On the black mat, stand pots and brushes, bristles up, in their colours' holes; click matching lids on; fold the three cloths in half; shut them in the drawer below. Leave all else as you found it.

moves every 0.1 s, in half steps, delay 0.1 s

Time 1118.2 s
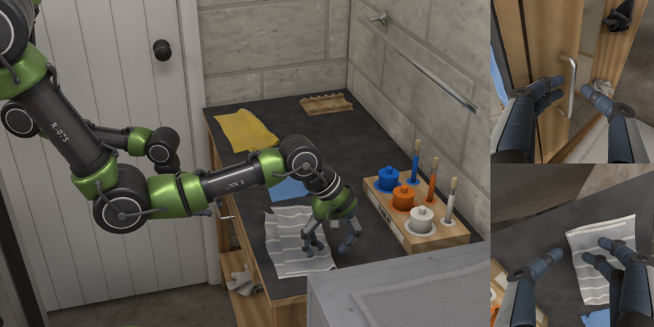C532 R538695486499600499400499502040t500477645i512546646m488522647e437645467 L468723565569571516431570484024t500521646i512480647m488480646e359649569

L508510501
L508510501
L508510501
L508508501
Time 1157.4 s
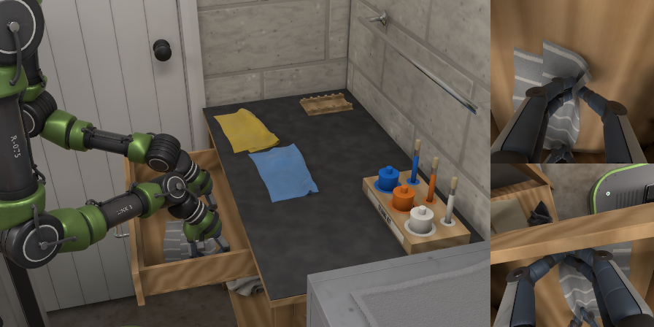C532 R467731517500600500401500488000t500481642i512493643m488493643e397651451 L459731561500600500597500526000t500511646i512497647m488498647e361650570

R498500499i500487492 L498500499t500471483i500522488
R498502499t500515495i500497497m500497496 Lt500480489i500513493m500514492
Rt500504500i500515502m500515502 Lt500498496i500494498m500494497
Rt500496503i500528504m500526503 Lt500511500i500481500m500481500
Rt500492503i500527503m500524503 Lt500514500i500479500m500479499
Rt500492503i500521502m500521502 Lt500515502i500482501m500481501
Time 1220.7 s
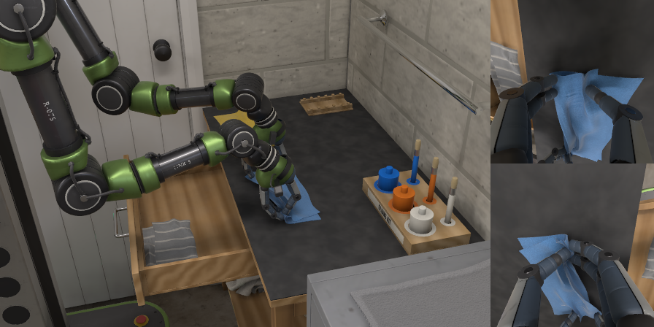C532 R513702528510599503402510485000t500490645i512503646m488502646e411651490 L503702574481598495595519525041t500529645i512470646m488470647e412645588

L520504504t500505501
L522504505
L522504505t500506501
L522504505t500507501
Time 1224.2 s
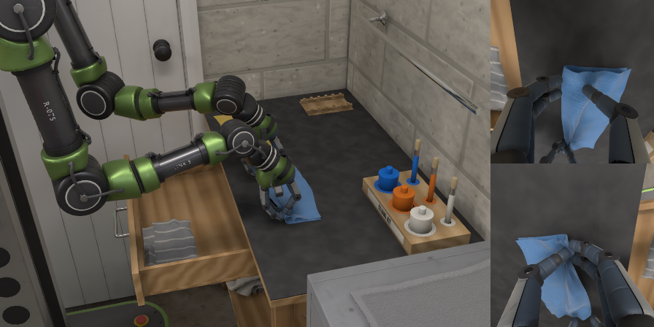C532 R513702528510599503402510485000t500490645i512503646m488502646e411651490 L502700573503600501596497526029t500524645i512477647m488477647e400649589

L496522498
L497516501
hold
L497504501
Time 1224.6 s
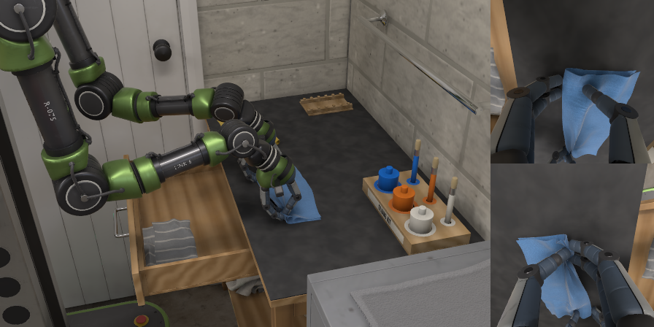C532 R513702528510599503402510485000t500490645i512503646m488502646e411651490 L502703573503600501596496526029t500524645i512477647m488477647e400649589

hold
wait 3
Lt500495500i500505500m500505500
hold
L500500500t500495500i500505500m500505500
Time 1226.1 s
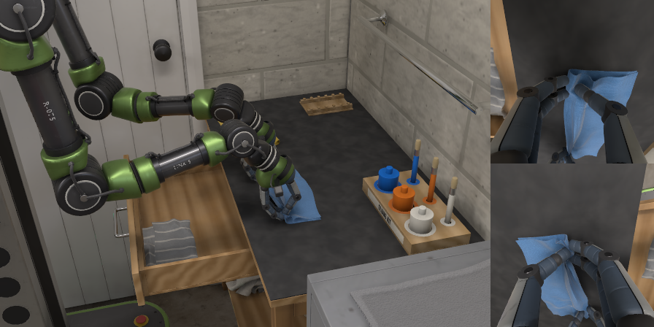C532 R513702528510599503402510485000t500490645i512503646m488502646e411651490 L502703573503600501596497526006t500511646i512487648m488489647e400649589

Lt500494500i500508499m500507499
L499502502
L499502502t500497499i500503499m500503499
Lt500487494i500512495m500512495
Lt500477486i500520490m500520490
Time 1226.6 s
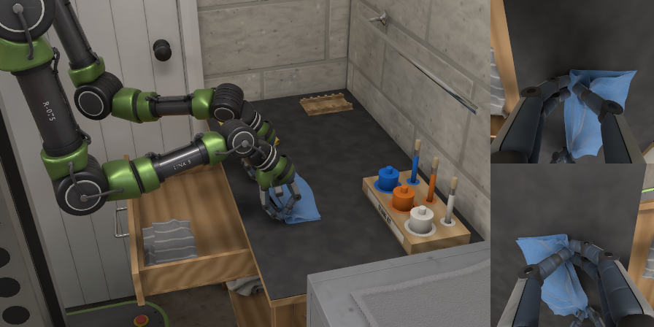C532 R513702528510599503402510485000t500490645i512503646m488502646e411651490 L502703572503600501596497526000t500507646i512491647m488492648e400649589

Lt500471481i500525487m500526486
hold
hold
hold
Lt500473483
L501502503
hold
hold
L502502501
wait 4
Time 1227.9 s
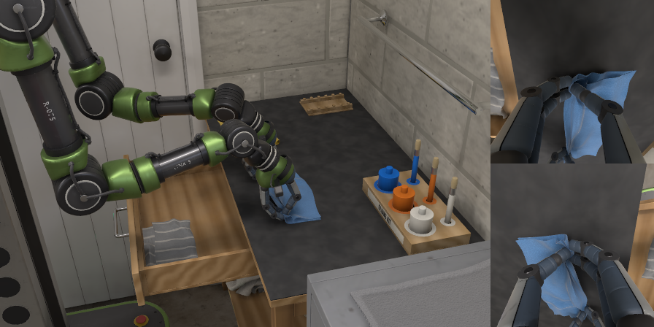C532 R513702528510599503402510485000t500490645i512503646m488502646e411651490 L502703573503600501596497526000t500506645i512492647m488492647e400649589

hold
hold
hold
hold
L501500503
hold
L501502503
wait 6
R488498497502500496500 L490496498501500492500
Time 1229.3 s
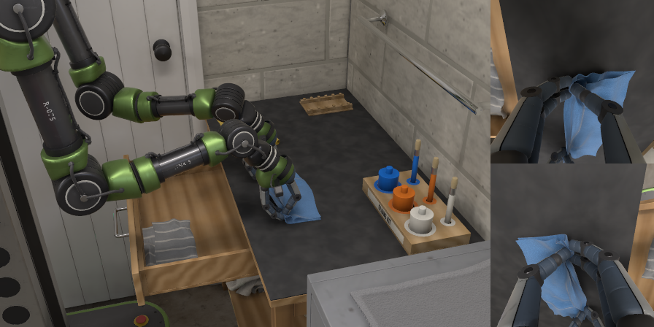C532 R513702528510599503402510485000t500490645i512503646m488502646e411651490 L503703573503600501596497526000t500506645i512491647m488492647e400649589

R476496496500500494500 L480492496504500484500
R460494492502500490500 L464486493504500480500
R449492492502500490500 L452482491505502478500
R444494489501500492500 L444486489
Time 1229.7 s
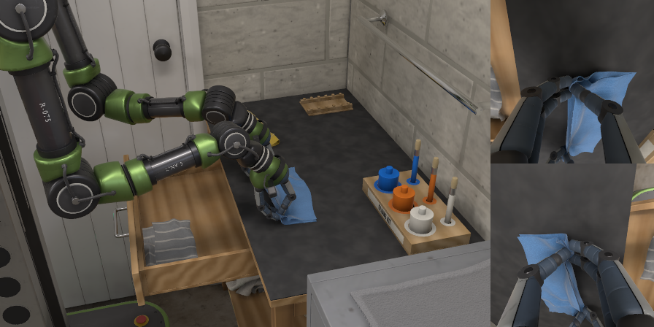C532 R508701527515599504402515485000t500490645i512503646m488502646e404652487 L498701572513599503596487526000t500506645i512491647m488493647e391651590

R442494489 L444492489
R445496487501500498500 L446496488502500496500
R446498488 L446498488
R444498489 L445500487
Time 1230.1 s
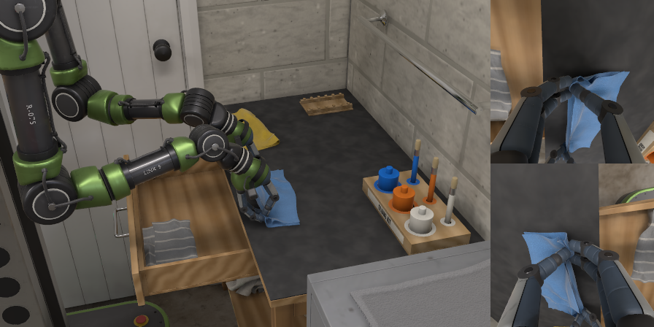C532 R500700525517599504403517485000t500490645i512503646m488502646e397651483 L490700570517598504595483525000t500506645i512491647m488493647e384651592

R442500489 L444500489
R442502489 L444500489
R443504487 L444504489
R445508487 L446510488
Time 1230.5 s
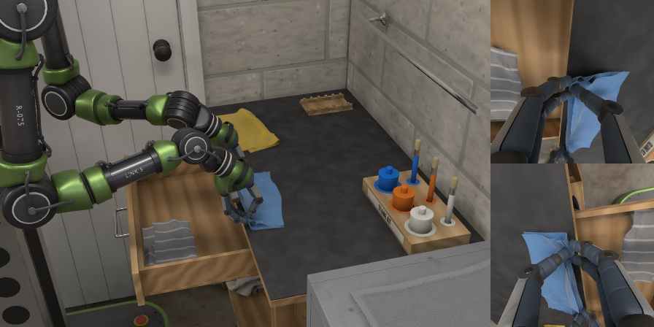C532 R489701523517598504403517485000t500490645i512503646m488502646e387649477 L480701568517598504595482525000t500506645i512491647m488493647e375651596

R447512486 L448514489
R450520490 L450524490
R454530491 L455530489
R458538491 L460538492
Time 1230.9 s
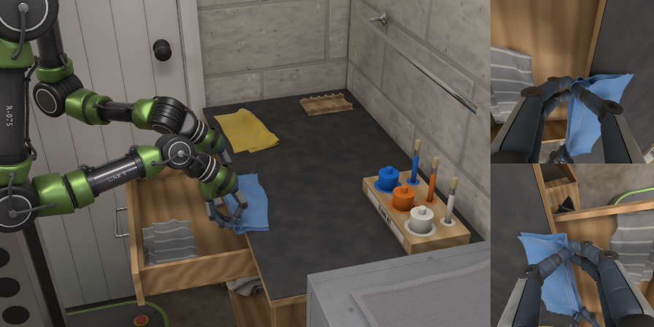C532 R481704521517599504403517485000t500490645i512503646m488502646e380647473 L471704566517598504595482525000t500506645i512491647m488493647e369651599

R463542491 L465542492
R466546492 L468546493
R472548495 L472548495
R474550494 L476550496
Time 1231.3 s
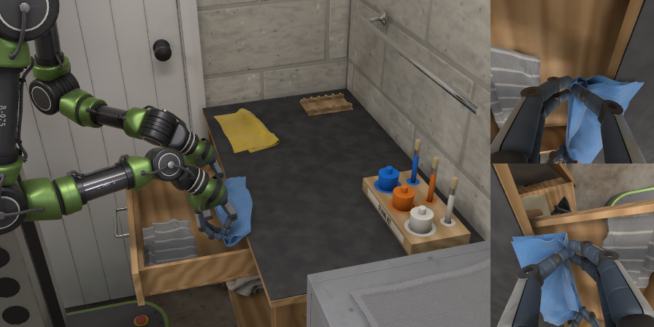C532 R476710520517599504403517485000t500490645i512503646m488502646e377646470 L467711565517598505595482525000t500506645i512491647m488493647e367650601

R478552495 L480550496
R480552496 L480552496
R480552496 L482552497
R480552496 L480552496
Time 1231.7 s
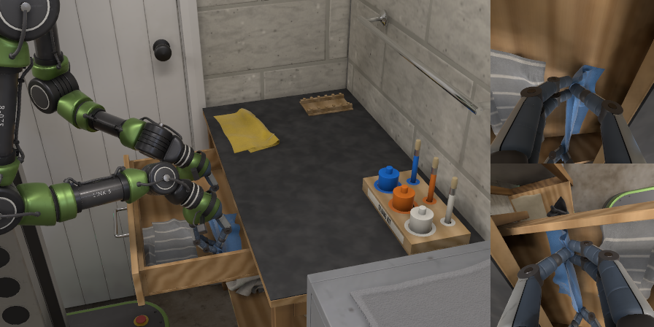C532 R472721519517599504403517485000t500490645i512503646m488502646e376645468 L463721564517598505595482525000t500506645i512491647m488493647e366650603

R478550495 L478548495
R476544494 L476542494
R474534494 L474534495
R476522494 L476522494
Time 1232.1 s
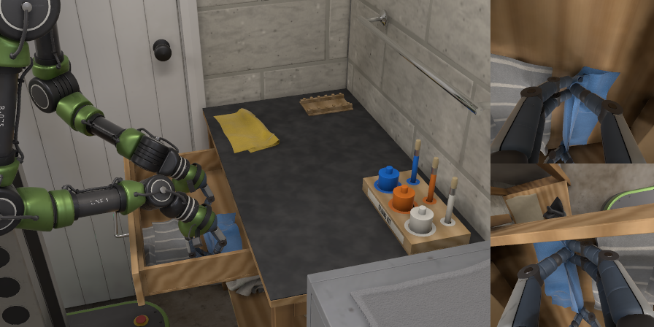C532 R468728518517599504403517485000t500490645i512503646m488502646e376645467 L460728563517598504595482525000t500506645i512492647m488493647e366650603

R478510495 L480510496
R484504497 L484504497
R490502498
L494500500
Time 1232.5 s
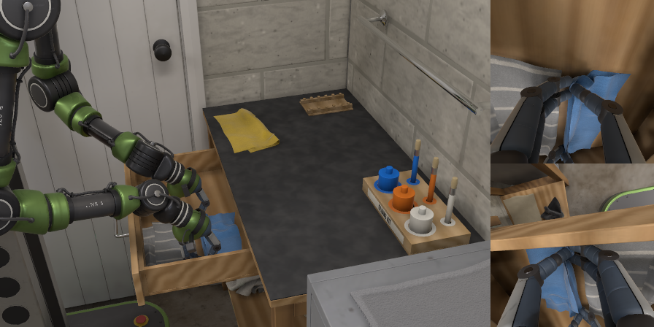C532 R465730518517599504403517485000t500490645i512503646m488502646e375644465 L456730563517598504595482525000t500506645i512492647m488493647e365650605

R496500498
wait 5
R500500500
L500500500
hold
hold
R499500502499500502500t500525486i500483490m500483490 L499500502498500504500t500476485i500521489m500520489
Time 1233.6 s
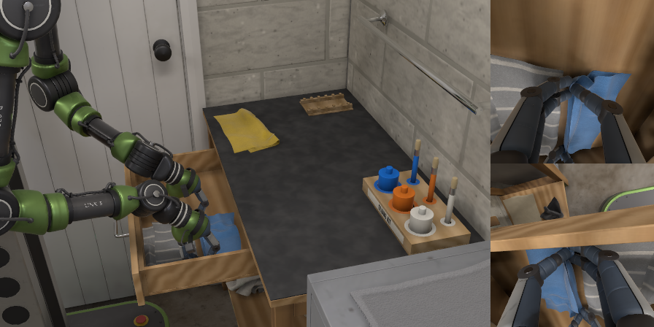C532 R465730518517599504403517485000t500490645i512503646m488502646e375644465 L456730563517598504595482525000t500506645i512492647m488493647e365650605

R497500501498500506500t500511493i500497496m500497496 L500500500498500506500t500492494i500508495m500507495
R496500500497500507500t500494499i500513500m500514500 L500498500497500507500t500510499i500492499m500491499
R494500500498500510500t500487501i500519501m500520501 L500498500497500507500t500517501i500486500m500485500
R492500499498500510500t500484502i500520501m500520501 L500498500497500507500t500519502i500484501m500483501
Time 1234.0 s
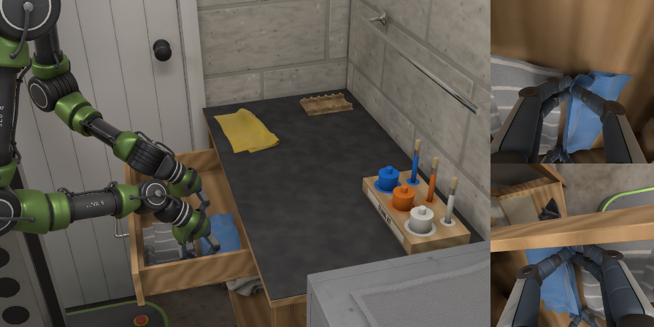C532 R464730518514599503402514485001t500489643i512508645m488508645e375645465 L456730563514599503596486525002t500509644i512490646m488490646e365650604

R488498497497500512500t500490502i500512501m500512501 L500498500499500508500t500512502i500490501m500489501
R484498497497500512500i500504500m500504500 L500498500498500510500t500504500i500497500m500496500
R482498497497500512500 L500496500498500510500
R480498496498500510500 L502496501497500507500t500499500m500501500
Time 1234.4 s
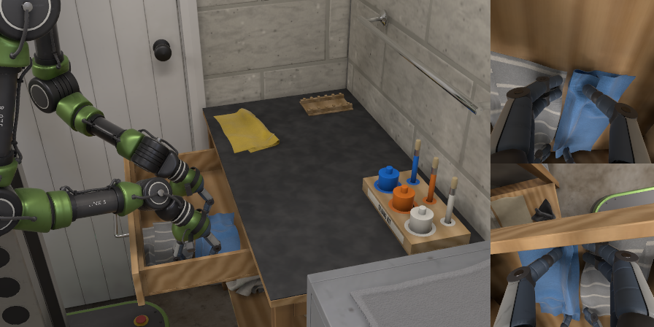C532 R462730517507600502401507485029t500476646i512523646m488523646e376645466 L456730563509600502596491525030t500524646i512477647m488477647e366650603

R478498495498500510500 L500498500497500507500
R478498495 L500498500
R478498495498500506500 L499496502500500506500
R480496496 L499494502
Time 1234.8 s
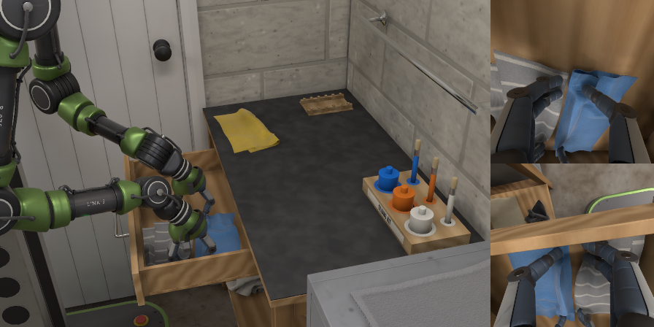C532 R458730516501600500401501485029t500476646i512522646m488523646e375644465 L456729563504600500597496525028t500523646i512478647m488478647e367650602

R482494497 L500492500
R486486496 L498488499
R492476499 L496480498
R499464502 L496468500
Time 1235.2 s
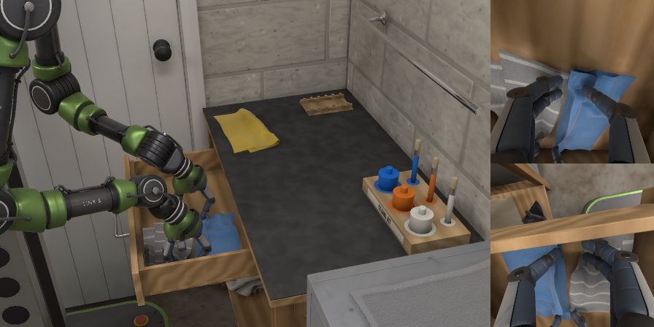C532 R456728516501600500401501485029t500476646i512522646m488522646e374643463 L456727563503600500597497525028t500523646i512478647m488478647e366650602

R505454504 L495456502
R508442508 L496440505
R512428512 L495428507
R516418518 L495418511
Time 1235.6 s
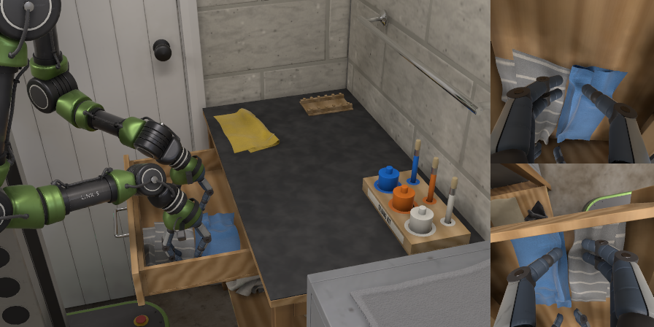C532 R457718517501600500401501485029t500476646i512522646m488522646e373643463 L455718563503600500597497525028t500523646i512478647m488478647e364650603

R520412524 L495412513
R522412529 L497412516
R521416533 L501418518
R518432529 L504434517
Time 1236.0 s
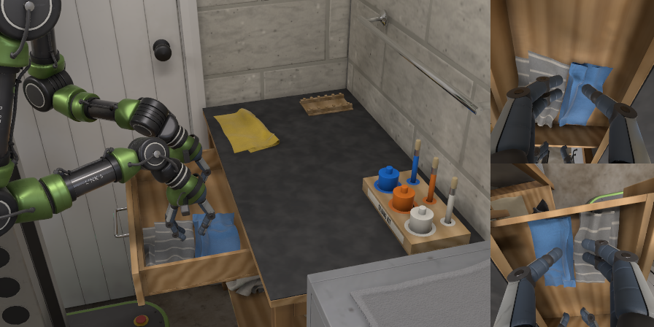C532 R461704521501600500401501485029t500476646i512522646m488522646e376644464 L455703566503600500597497525028t500523646i512478647m488478647e362649604

R512450523 L505450513
R507470514 L503470508
hold
hold
